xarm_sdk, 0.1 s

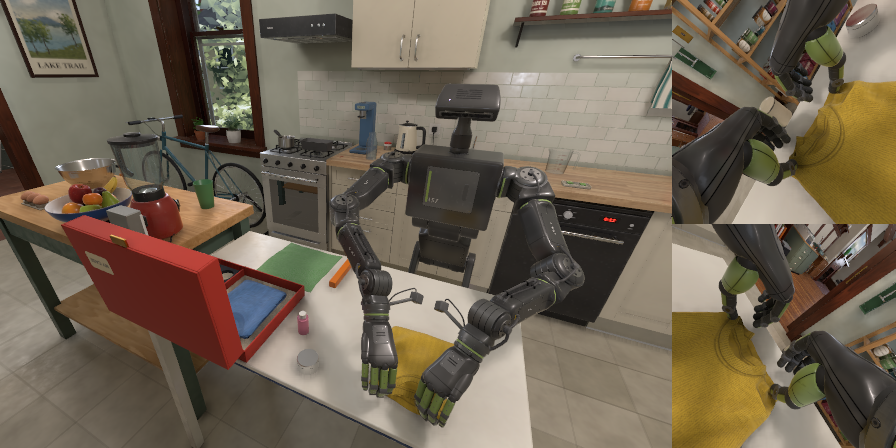R 679 -19 839, 16 1 -99, 85 51 14, 27, tips 15 26 125, 21 67 125, 4 67 125, -12 68 122, -27 70 109. L 679 94 837, 16 0 -99, -84 52 -13, 26, tips 15 -26 124, 21 -67 125, 4 -68 125, -12 -68 122, -28 -70 109. Base. Camera 1129 85 1469, -80 -40 -45, -45 89 1
right.set_servo_cartesian([678.7, -19.3, 839.3, 172.0, 4.0, 120.4])
right.set_gripper_position(236)
right.move_thumb(15.3, 25.6, 124.7)
right.move_index(21.0, 67.1, 125.2)
right.move_middle(3.7, 67.5, 125.1)
right.move_ring(-12.1, 67.9, 122.1)
right.move_little(-27.5, 69.8, 109.1)
left.set_servo_cartesian([679.1, 93.7, 836.7, -172.3, 4.6, -121.2])
left.set_gripper_position(230)
left.move_thumb(15.3, -26.4, 124.1)
left.move_index(20.8, -67.2, 124.9)
left.move_middle(3.9, -67.6, 125.2)
left.move_ring(-12.2, -67.6, 121.8)
left.move_little(-27.7, -69.6, 109.2)
base.move(0.0, 0.0, 0.0)

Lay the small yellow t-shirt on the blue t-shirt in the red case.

right.set_servo_cartesian([684.9, -18.5, 840.0, 170.8, 4.5, 120.3])
right.set_gripper_position(235)
right.move_thumb(15.2, 25.8, 124.7)
right.move_index(21.0, 67.1, 125.3)
right.move_middle(3.7, 67.4, 125.2)
right.move_ring(-12.1, 68.0, 122.1)
right.move_little(-27.8, 69.3, 109.1)
left.set_servo_cartesian([685.9, 92.4, 837.2, -171.2, 5.3, -121.2])
left.move_thumb(15.1, -25.7, 124.3)
left.move_middle(3.9, -68.2, 125.7)
left.move_ring(-12.1, -67.8, 121.8)
left.move_little(-27.8, -68.8, 109.3)
base.move(-0.1, 0.0, 0.0)
